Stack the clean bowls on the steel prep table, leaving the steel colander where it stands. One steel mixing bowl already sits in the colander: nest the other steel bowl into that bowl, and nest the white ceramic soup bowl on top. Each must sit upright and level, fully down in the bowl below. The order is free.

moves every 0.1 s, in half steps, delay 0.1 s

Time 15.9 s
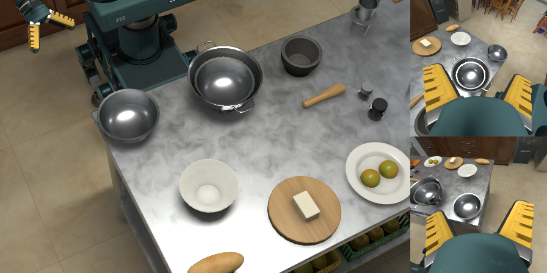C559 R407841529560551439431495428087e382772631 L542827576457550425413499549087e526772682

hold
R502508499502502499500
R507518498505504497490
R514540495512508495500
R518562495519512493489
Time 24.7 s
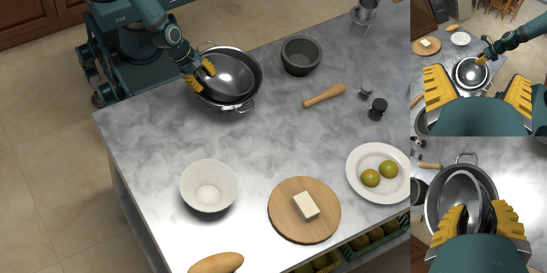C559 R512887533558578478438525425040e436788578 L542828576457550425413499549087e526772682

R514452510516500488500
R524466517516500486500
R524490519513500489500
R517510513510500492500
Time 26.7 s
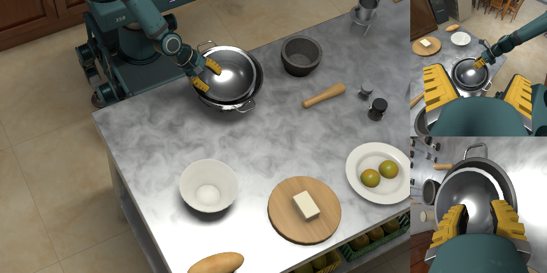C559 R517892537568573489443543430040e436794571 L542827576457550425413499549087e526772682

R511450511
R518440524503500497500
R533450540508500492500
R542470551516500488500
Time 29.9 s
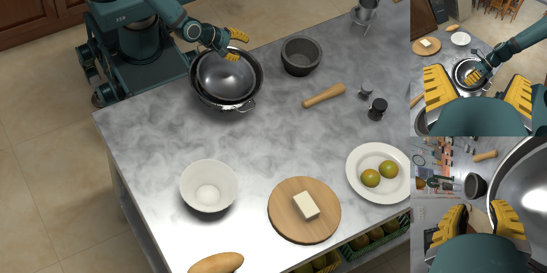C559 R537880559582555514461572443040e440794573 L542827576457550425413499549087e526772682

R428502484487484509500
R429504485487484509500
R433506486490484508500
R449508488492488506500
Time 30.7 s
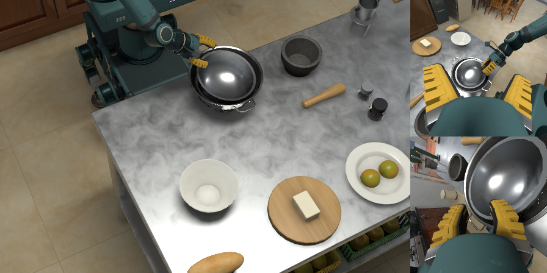C559 R514883554574565518467559427040e430789575 L542827576457550425413499549087e526772682

R501534498
R500526500
R500520500
hold
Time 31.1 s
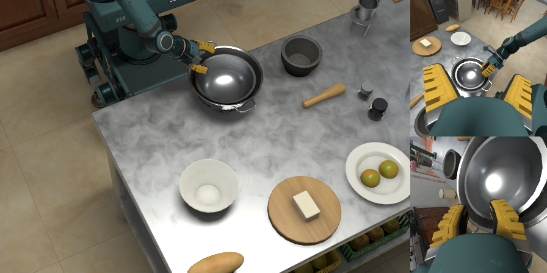C559 R513890554573565519466559427040e432792572 L542827576457550425413499549087e526772682

R500504500
hold
hold
R500486500
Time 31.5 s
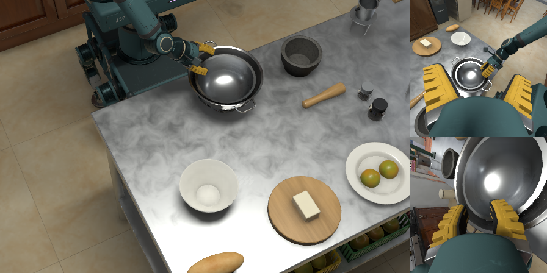C559 R513892554573565519466559427040e432793571 L542827576457550425413499549087e526772682

R499472496498500499500
R497462481491498504500
R492464461483496508500
R490474445476494512500
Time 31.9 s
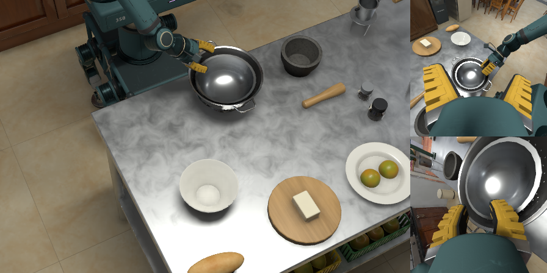C559 R513886551572567517466555424040e431790574 L542827576457550425413499549087e526772682

R490488439469492514506
R491496440465490513500
R491500442465492513500
R490502439465492515500
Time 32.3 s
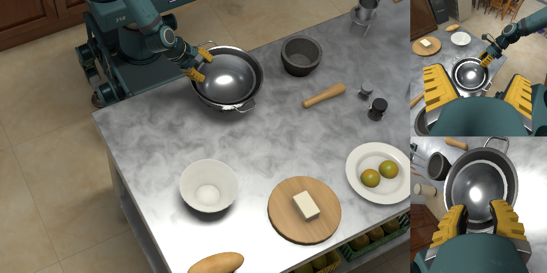C559 R511883538564576504467533411040e434788578 L542827576457550425413499549087e526772682

R489504441467492516500
R491506442465492515500
R490510439465492515500
R491510442465492515500
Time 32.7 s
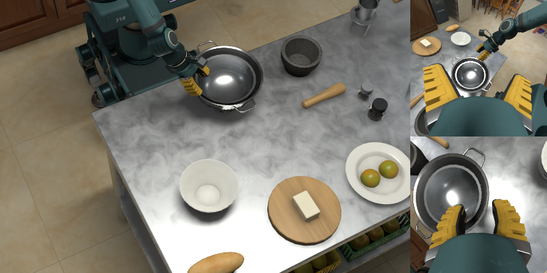C559 R509884526556582488471506404047e438788579 L542827576457550425413499549087e526772682

R491510440465492515500
R491512440465492515500
R491514442465492515500
R493516442465492515500
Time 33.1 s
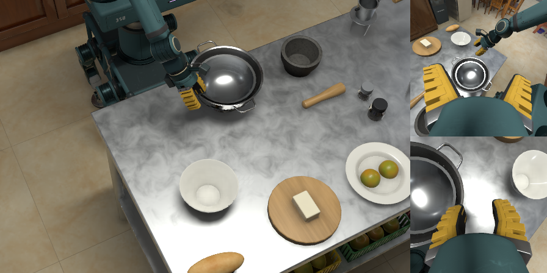C559 R507887513548583470478478405047e443791578 L542827576457550425413499549087e526772682

R495516443465492513500
R495518443465492513500
R494520445467492514500
R495522449467492514500
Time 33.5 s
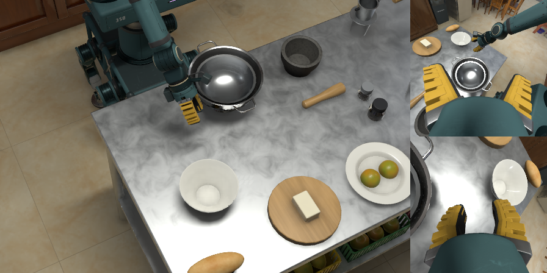C559 R505890500542577452488453413047e447796575 L542827576457550425413499549087e526772682

R497522456470494512500
R501520465475496510500
R503518472481496507500
R503516480486496505500
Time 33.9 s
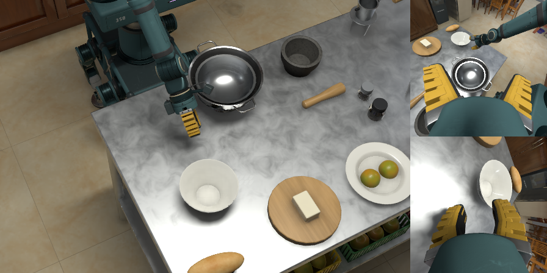C559 R505895491538570439496436424047e450802571 L542827576457550425413499549087e526772682

R503514488491498504500
R502508494
hold
hold
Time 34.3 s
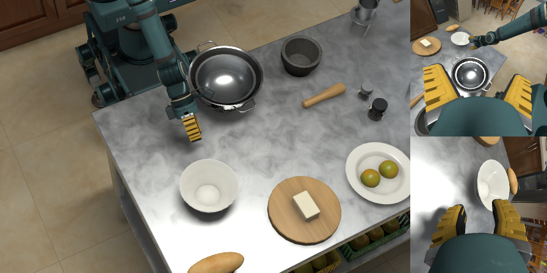C559 R506897489537567436499431427047e452805569 L542827576457550425413499549087e526772682

hold
R504508493
R511520484
R518534472
R525542461
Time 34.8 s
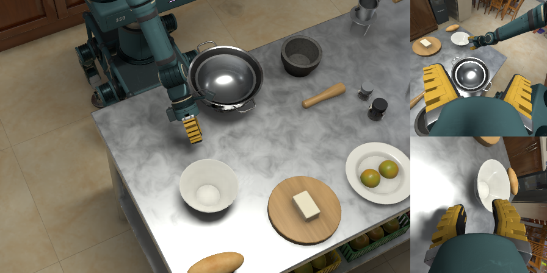C559 R507899487537567436499431427047e453807568 L542827576457550425413499549087e526772682

R526546457
R524544459
R520538466
R518528474498500499460
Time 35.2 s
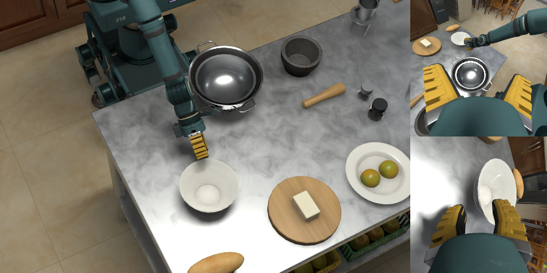C559 R512909479537568436499432427047e458820563 L542827576457550425413499549087e526772682

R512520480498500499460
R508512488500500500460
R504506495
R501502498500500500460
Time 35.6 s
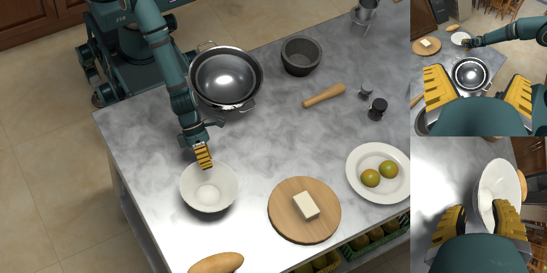C559 R515913474537567436499431427044e461827561 L542827576457550425413499549087e526772682

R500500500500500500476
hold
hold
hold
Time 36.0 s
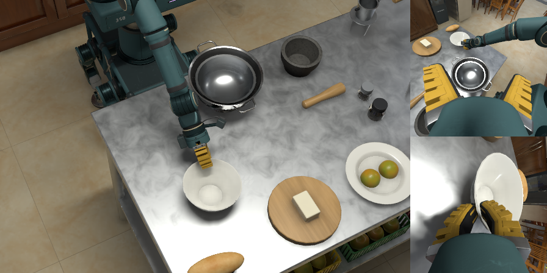C559 R515914474537567436498432427007e462828561 L542827576457550425413499549087e526772682

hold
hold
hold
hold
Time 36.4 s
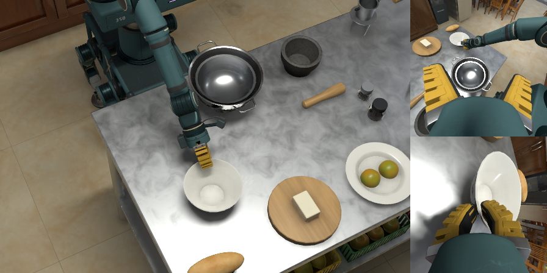C559 R515913474537567436499431427012e462828561 L542827576457550425413499549087e526772682

hold
hold
hold
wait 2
R500484500
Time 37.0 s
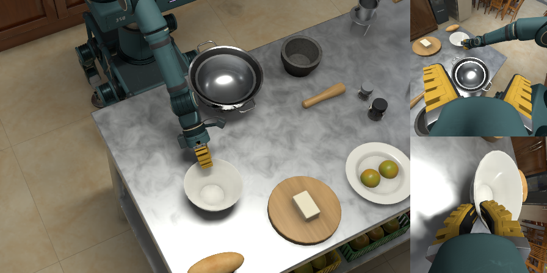C559 R515914474537568436499432427005e462828561 L542827576457550425413499549087e526772682

R500466500
R500444508496498499500
R499430518496494499500
R497414534498488499500
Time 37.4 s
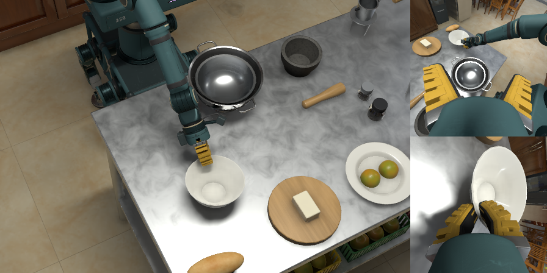C559 R515908475537568437499432427004e461823563 L542828576457550425413499549087e526772682

R496410553498482499500
R497416574498478499500
R499426587498476499500
R501442596500476500500
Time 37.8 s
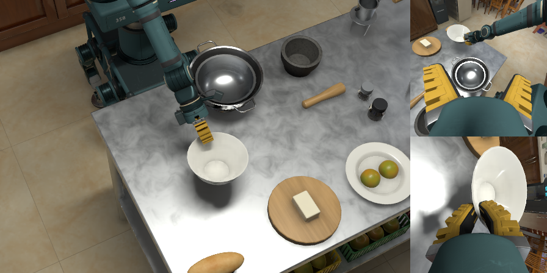C559 R514891486544567441508431428004e451806568 L542827576457550425413499549087e526772682

R503452604500476500500
R503462611498476499500
R503470611499476498500
R505480611499476498500
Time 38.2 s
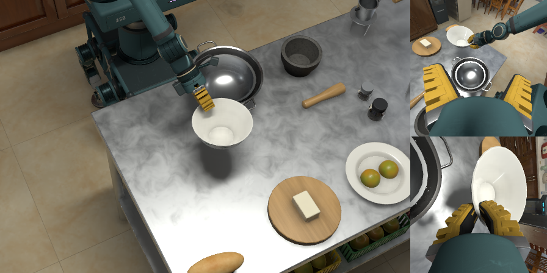C559 R514880507554568449520431430004e439792575 L542827576457550425413499549087e526772682

R505486613500476500500
R504490615500476500500
R506494614499476498500
R506500607499476498500e479484515
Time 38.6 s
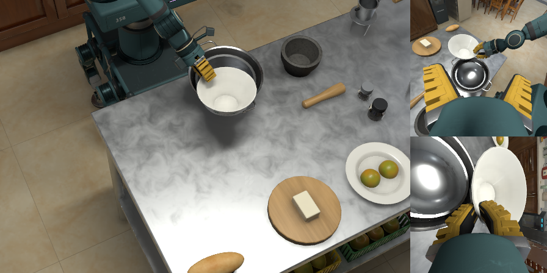C559 R515877531562568460532432435004e430785580 L543828576457550425413499549087e526772682

R504502599500478500500
R506504585500482500500
R506504570499486498500
R503504549499492498500
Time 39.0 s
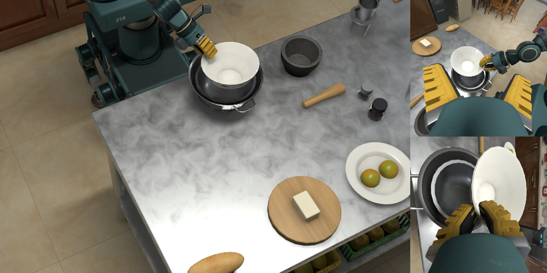C559 R516877552567568470542432440004e428782583 L543827576457550425413499549087e526772682

R502502532
R502500517500498500500
R500498506499498498500
hold
